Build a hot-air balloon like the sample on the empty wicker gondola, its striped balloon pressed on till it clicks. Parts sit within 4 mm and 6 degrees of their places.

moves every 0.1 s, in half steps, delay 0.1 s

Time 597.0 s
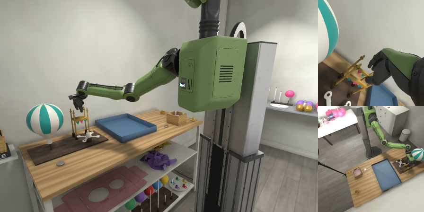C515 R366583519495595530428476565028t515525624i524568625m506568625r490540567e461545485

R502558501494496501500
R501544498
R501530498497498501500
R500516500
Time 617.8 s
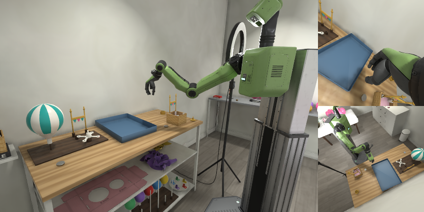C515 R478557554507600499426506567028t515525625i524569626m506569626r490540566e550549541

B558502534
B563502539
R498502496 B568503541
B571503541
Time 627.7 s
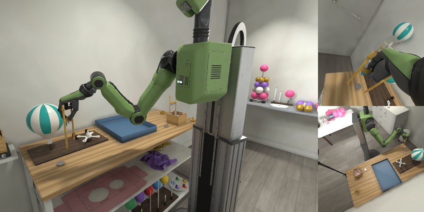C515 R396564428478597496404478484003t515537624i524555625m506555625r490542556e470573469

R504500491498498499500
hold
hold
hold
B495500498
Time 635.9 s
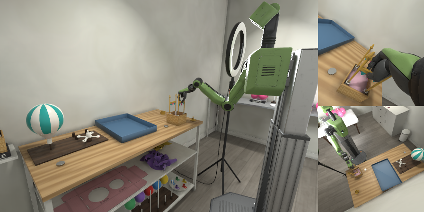C515 R547583597485598512427481566003t515537624i524555625m506555625r490543556e635577559

R500516500499500502500
hold
R500502500
hold
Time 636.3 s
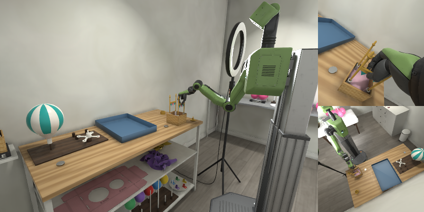C515 R547586597485598512427481566003t516537624i524555625m506555625r490543556e636578559

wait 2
Rt501508497i499495498m499496498
Rt499500500i500499500m500499500
Rt500499500i500502500m500502500
Rt500498500i500503500m500503500
Rt500497500i500504500m500504500
Rt500492500i500509500m500508500r500499502
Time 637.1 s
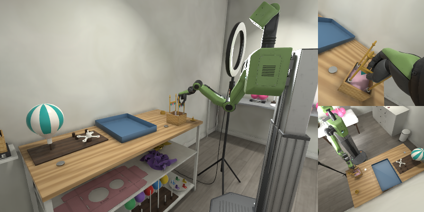C515 R547586597485598511427481566009t515534624i524558626m506558625r490543556e636578559

R500498500t500485500i500516500m500516500r500499505
Rt500485500i500516500m500516500r500499506
Rr500499505
Rr500499505
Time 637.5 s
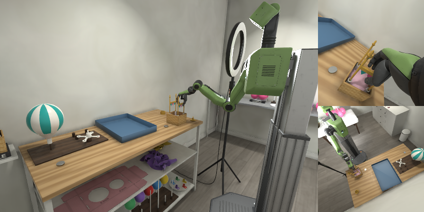C515 R547586597485598512427481566041t515519624i524575626m506575626r490542562e636578559

Rr500498504
Rr500499503
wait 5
R500498500
R500494500
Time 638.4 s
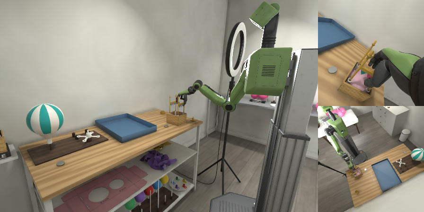C515 R547586597485598512427481566044t515517624i524576626m506576626r490540566e635578559

R500486500500500500500
R500470500501500498500
R500452500
R503436499501504503500
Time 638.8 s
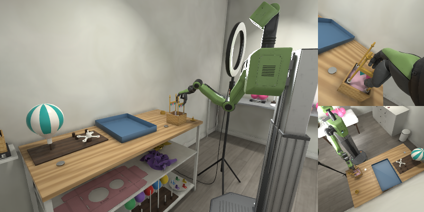C515 R547581597485598512427481566044t515517624i524576626m506576626r490540566e633576560

R511428498499510509500
R523432491496514517500
R532448480492518523500
R539474470487518527500
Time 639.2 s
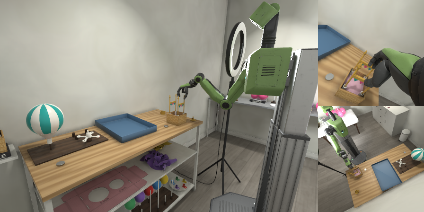C515 R550568596478597512434476572044t515517624i524576626m506577626r490540566e633575563

R542500465484518528500
R542524465479518525500
R537540472477520521500
R534550481475520517500
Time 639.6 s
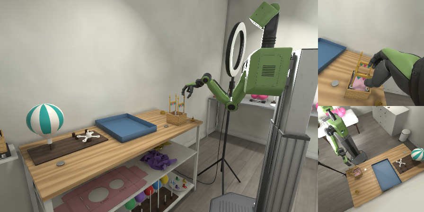C515 R558569589461592505450475583044t515517624i524576626m506577626r490540566e648579561

R531556489474522514500
R529556495475522512500
R526550500479518510500
R521540501485516509500
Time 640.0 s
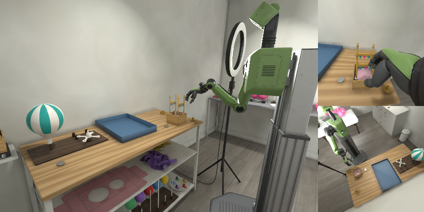C515 R564579587452588496465486593044t515517624i524576626m506577626r490540566e661580559

R516528501488512507500
R510516499493508503500
hold
R500502500
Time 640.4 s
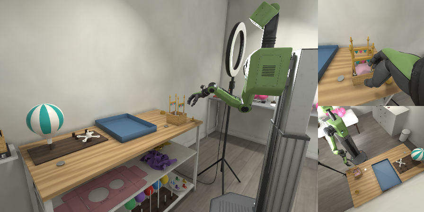C515 R567584587448585493473492596044t515517624i524576626m506577626r490540566e665579559

R500502500500500500500
hold
hold
B500500502
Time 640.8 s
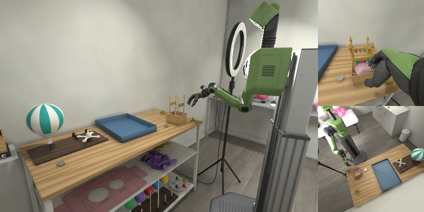C515 R567585587448585493473492596044t515517624i524576626m506577626r490540566e665579559

B500500508
B500500517
B500500527
R497498498 B500500536
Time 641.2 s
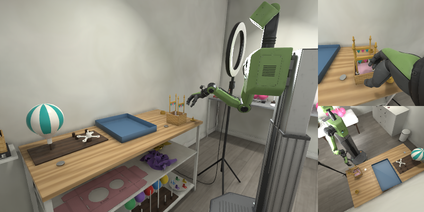C515 R562585583449585490469492595044t515517624i524576626m506577626r490540566e662579559

B500500545
B500500552
B500500559
R498500499 B500500566
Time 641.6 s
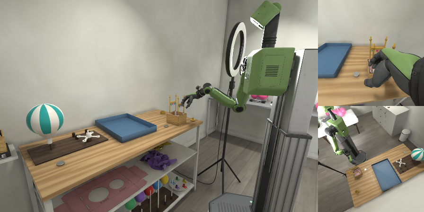C515 R548584569451585483455492589044t515517624i524576626m506577626r490540566e650579559

B500500572
B500500577
B500500580
R501500498 B500500583
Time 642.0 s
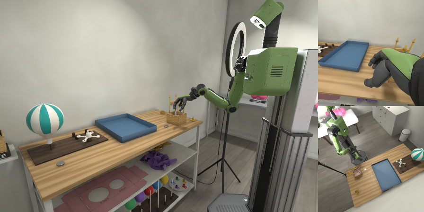C515 R531585543455585473437492577044t515517624i524576626m506577626r490540566e633580556

B500500586
B501500587
R499500497 B501500587
B500500586
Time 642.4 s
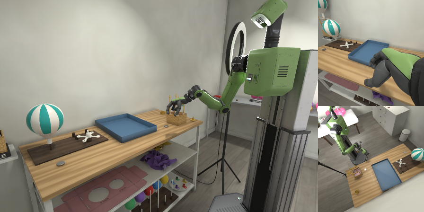C515 R519585511464585463420492560044t515517624i524576626m506577626r490540566e615580548

B500500584
B500500581
B500500577
R500500500 B500500572
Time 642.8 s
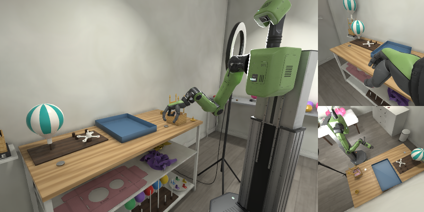C515 R516585478473585455408492539044t515517624i524576626m506577626r490540566e600580537

B500500566
B500500559
R502500501 B500500552
B501500544
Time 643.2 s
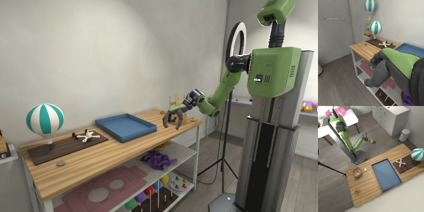C515 R518585454481585451403492523044t515517624i524576626m506577626r490540566e591580526

B500500535
R500500500 B500500527
B500500518
R501500503
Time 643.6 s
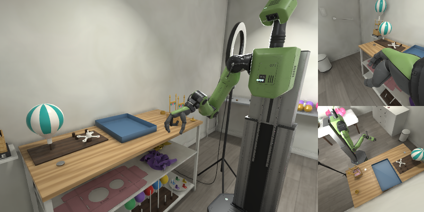C515 R521585443485585450401492515044t515517624i524576626m506577626r490540566e587579521

B503500500
B509500494
B517500490
B525499485
